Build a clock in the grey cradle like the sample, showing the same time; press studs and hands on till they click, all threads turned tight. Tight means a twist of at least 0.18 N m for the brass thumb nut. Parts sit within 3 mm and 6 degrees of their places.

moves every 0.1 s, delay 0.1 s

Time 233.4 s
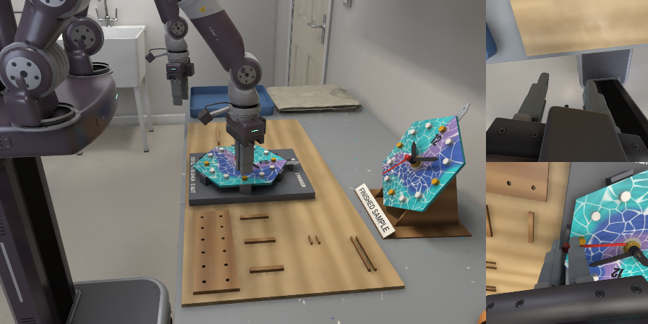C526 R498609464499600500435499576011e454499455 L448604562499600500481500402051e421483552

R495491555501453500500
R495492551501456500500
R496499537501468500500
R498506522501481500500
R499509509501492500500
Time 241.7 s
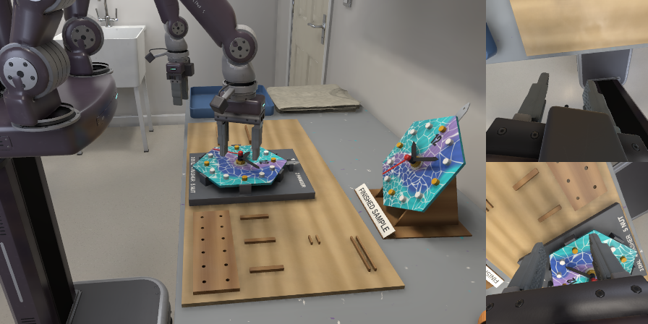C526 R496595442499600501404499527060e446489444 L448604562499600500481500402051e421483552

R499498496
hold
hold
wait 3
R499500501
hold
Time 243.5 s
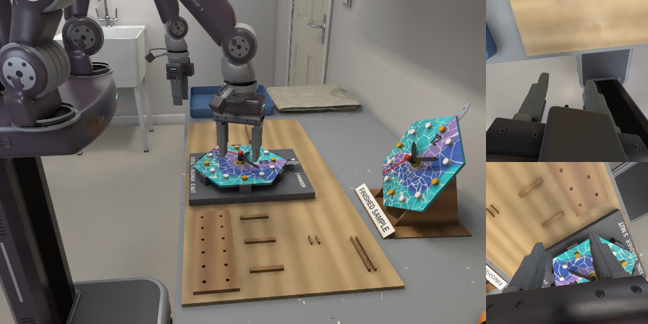C526 R496594441499600500404499527060e446489444 L448604562499600500481500402051e421483552

done
